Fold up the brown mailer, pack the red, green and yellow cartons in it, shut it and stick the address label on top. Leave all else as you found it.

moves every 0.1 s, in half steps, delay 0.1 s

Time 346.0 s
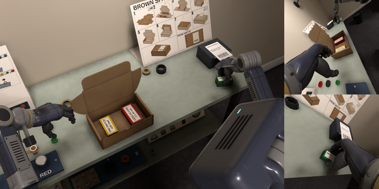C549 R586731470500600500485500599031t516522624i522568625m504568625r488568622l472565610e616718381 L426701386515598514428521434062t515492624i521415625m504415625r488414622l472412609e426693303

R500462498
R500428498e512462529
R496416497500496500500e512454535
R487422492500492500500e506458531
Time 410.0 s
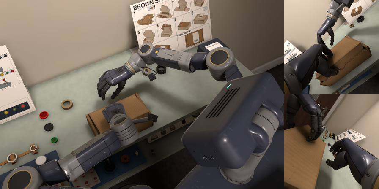C549 R463713434459588477423453457030t515525624i521571625m504568625r487568621l473571609e567659422 L473717402493597521532523408056t515489625i520418625m504417625r487424622l472421609e421675320

R589464517 L505508493487500496500i500495500m500496500r500489500
R603478517 L503512496490500497500i501496500m500497500
R609484519500502500500 L504516498i500499501r500497500l501499501
R609486520500504502500 L504518498m500499501
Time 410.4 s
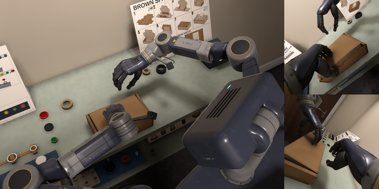C549 R483706439459588478423453457029t515524624i521569625m504569625r487569622l473571609e586652423 L474718401495599514532515406066t515493625i521412625m504412625r487413622l472413609e422675321

R606490527501512506500e591486487 L504514498i500501500l500498500
R605498533499520508500 L502510498
R605500537499524510500 L502508498
R606502539500528512500 L502508498
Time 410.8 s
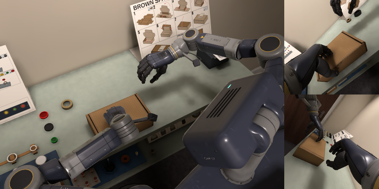C549 R504704444453587482421450464029t515524624i521569625m504569625r487569622l473571609e603650420 L474721400495599514532515406066t515493625i521413626m504412625r487413622l473411609e422676321

R604504539500528514500e598536461 Lm501500501
R602504540500528514500 Lm501501501
R602504540501528512500
R602502540501528512500
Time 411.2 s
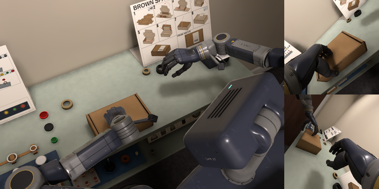C549 R527705454442581494421442481029t515524624i521569625m504569625r487569622l473571609e625656411 L474721400495599515532516407066t515493625i521413625m504411625r487413622l473411609e422677321

R601504538500528512500 Lm501502501
R604504539500528512500
R602502540501528512500
R602502540501528512500
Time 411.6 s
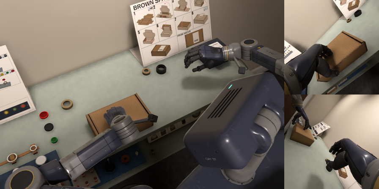C549 R549705464434575508425434498029t515524624i521569625m504569625r487569622l473571609e639662400 L474721400494599515532516407066t515494625i521413625m504412625r487413622l473411609e422677321

R601504538500528512500e528524466 Lm501502501
R601504538500528512500e524522465
R600504538501528512500e519530473
R600504540501530512500e515530476 Lm501503501
